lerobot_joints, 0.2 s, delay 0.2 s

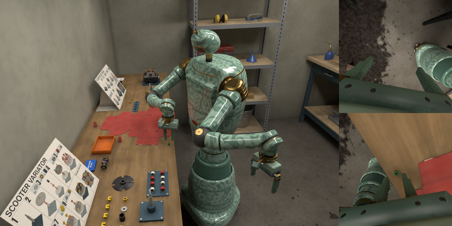R joints 64 9 -79 107 107 -130 87, 344 25 51, 0 1 -100, 79 -62 0, 32. L joints 69 14 95 120 64 132 0, 154 573 83, 0 0 -100, 0 -100 0, 110. Torso joints 348. Base. Camera 830 1114 832, -37 -81 -46, -90 43 -4
{"right_j1.pos": 63.8, "right_j2.pos": 8.6, "right_j3.pos": -78.7, "right_j4.pos": 107.4, "right_j5.pos": 107.0, "right_j6.pos": -130.1, "right_j7.pos": 87.0, "right_grip.pos": 29, "left_j1.pos": 69.2, "left_j2.pos": 14.0, "left_j3.pos": 94.9, "left_j4.pos": 119.6, "left_j5.pos": 64.4, "left_j6.pos": 131.6, "left_j7.pos": 0.1, "left_grip.pos": 100, "t1.pos": 347.9, "forward.pos": 0.0, "left.pos": 0.0, "turn_left.pos": 0.0}

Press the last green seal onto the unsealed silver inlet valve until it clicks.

{"right_j1.pos": 61.3, "right_j2.pos": 9.1, "right_j3.pos": -78.6, "right_j4.pos": 106.4, "right_j5.pos": 103.6, "right_j6.pos": -128.9, "right_j7.pos": 84.4, "right_grip.pos": 26, "left_j1.pos": 69.2, "left_j2.pos": 14.0, "left_j3.pos": 94.9, "left_j4.pos": 119.6, "left_j5.pos": 64.3, "left_j6.pos": 131.6, "left_j7.pos": 0.1, "left_grip.pos": 100, "t1.pos": 347.8, "forward.pos": 0.0, "left.pos": 0.0, "turn_left.pos": 0.0}
